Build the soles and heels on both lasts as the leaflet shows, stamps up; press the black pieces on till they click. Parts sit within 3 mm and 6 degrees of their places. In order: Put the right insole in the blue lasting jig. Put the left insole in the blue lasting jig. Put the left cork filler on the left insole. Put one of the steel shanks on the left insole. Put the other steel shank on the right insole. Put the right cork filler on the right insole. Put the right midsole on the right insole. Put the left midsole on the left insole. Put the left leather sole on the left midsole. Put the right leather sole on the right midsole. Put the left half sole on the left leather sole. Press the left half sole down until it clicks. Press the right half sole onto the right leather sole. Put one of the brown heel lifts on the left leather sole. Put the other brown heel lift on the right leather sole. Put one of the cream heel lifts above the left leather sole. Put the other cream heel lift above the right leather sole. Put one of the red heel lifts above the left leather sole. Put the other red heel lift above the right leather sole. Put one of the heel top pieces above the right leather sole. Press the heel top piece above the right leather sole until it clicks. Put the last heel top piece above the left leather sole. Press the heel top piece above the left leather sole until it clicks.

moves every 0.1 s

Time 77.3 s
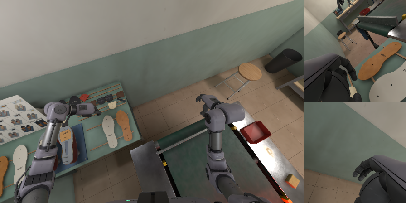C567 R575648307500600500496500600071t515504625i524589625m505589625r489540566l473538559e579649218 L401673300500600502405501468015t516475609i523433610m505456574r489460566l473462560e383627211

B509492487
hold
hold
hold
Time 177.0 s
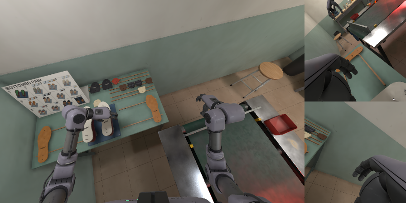C567 R575648307500600500496500600071t515504625i524589625m505589625r489540566l473538559e580649219 L427669292499600503403499475077t515499624i525407625m505408626r489460566l473462559e400639209

B480442477
B480442477
B481446478
B484454482
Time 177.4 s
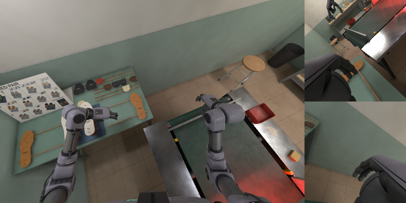C567 R575648307500600500496500600071t515504625i524589625m505589625r489540566l473538559e580649219 L427669292499600503403499475077t515499624i525407625m505408626r489460566l473462559e399639209

B488464486
B492476490
hold
hold
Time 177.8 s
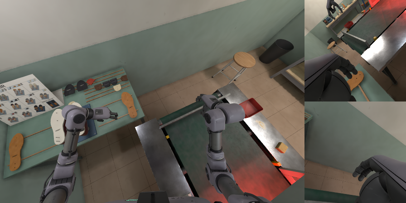C567 R575648307500600500496500600071t515504625i524589625m505589625r489540566l473538559e580649219 L428669292499600503403499475077t515499624i525407625m505408626r489460566l473462559e399639209

hold
hold
hold
hold
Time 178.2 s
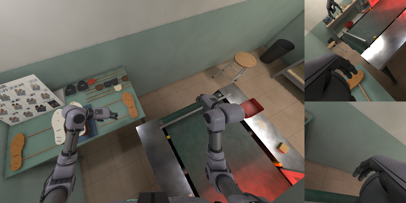C567 R575648307500600500496500600071t515504625i524589625m505589625r489540566l473538559e580649219 L427669292499600503403499475077t515499624i525407625m505408626r489460566l473462559e399639209

hold
L505507508500499500500t500501500m500499500
L512515517
L521523528499498499500
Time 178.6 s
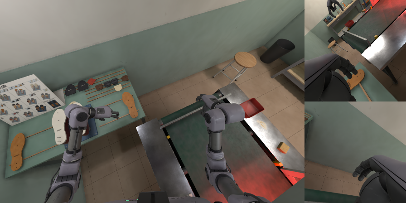C567 R575648307500600500496500600071t515504625i524589625m505589625r489540566l473538559e580649219 L429672295499600503403500474078t515500624i525407625m505407626r489460566l473462559e406643213

L525530536499497500500
L528533539499497500500
L529534540500497500500
L528534541500496500500
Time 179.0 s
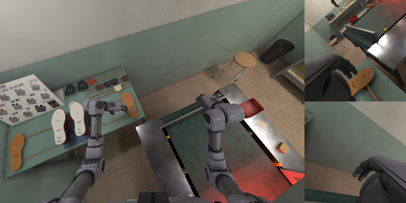C567 R575648307500600500496500600071t515504625i524589625m505589625r489540566l473538559e580649219 L440686311500600501405500470078t515500624i525407625m505407625r489460566l473462559e429648228

L528534541500496500500
L525530536500497501500
L522526531500497501500
L515519522
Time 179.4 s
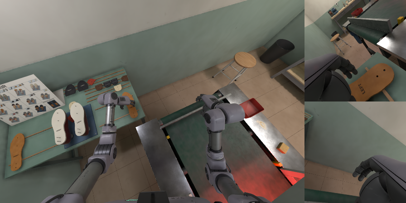C567 R575648307500600500496500600071t515504625i524589625m505589625r489540566l473538559e580649219 L450697324500600500406500466078t515500624i525407625m505407625r489460566l473462559e442644243

L509513515
L503507507501499500500
L501502502
hold
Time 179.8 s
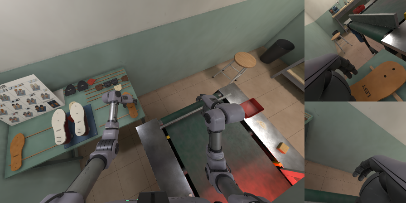C567 R575648307500600500496500600071t515504625i524589625m505589625r489540566l473538559e580649219 L454702330500600500406500465078t515500624i525407625m505407625r489460566l473462559e444642247

hold
L500507500
L500513500
L500516500
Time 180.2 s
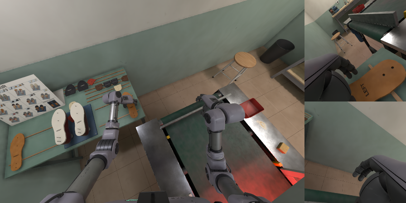C567 R575648307500600500496500600071t515504625i524589625m505589625r489540566l473538559e580649219 L454704330500600500406500465078t515500624i525407625m505407625r489460566l473462559e444641247

L500513500
L500508500
hold
hold
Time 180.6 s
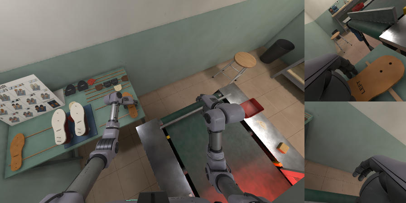C567 R575648307500600500496500600071t515504625i524589625m505589625r489540566l473538559e580649219 L454708330500600500406500465078t515500624i525407625m505407625r489460566l473462559e444641248

hold
Lt500497500i500503500m500503500
Lt500496500i500505500m500505500
Lt500496500
Lt500496500i500505500m500505500
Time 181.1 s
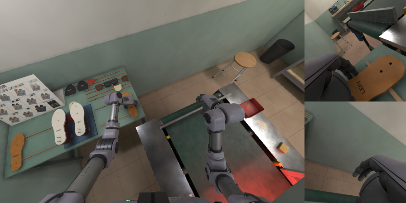C567 R575648307500600500496500600071t515504625i524589625m505589625r489540566l473538559e580649219 L454708330500600500406500465070t515497624i524412625m505411625r489460566l473462559e444641248

Lt500496500i500505500m500505500
Lt500496500i500505500m500505500
Lt500496500i500505500m500505500
Lt500499500i500501500m500501500
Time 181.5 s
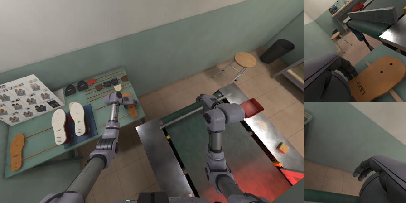C567 R575648307500600500496500600071t515504625i524589625m505589625r489540566l473538559e580649219 L454708330500600500406500465063t515494624i524417625m505415626r489460566l473462559e444641248

Lt501483499i500507499m500507498r500500499l500500499
Lt502466495i499514498m500515496r500500497l500500497
Lt503455490i498521497m500521495
Lr500500497
Lt504456488i498523496m500523494r500500497l500500498
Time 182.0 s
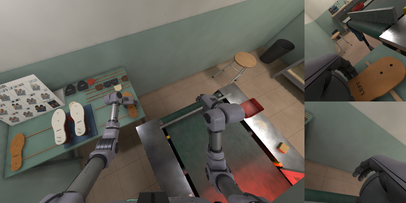C567 R575648307500600500496500600071t515504625i524589625m505589625r489540566l473538559e580649219 L454708330500600500406500465059t514491624i524418625m505416625r489460563l473462556e444641248

Lt505456488l500500498
Lr500500497l500500498
Ll500499498
Lm500524494r500499497l500499498
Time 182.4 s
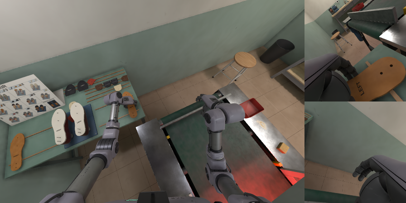C567 R575648307500600500496500600071t515504625i524589625m505589625r489540566l473538559e580649219 L454708330500600500406500465059t514491624i524418625m505416625r489460559l473462553e444641248

L494497498
L483491493t506456488r500499498l500499498
L468484486
L455479481501500501500
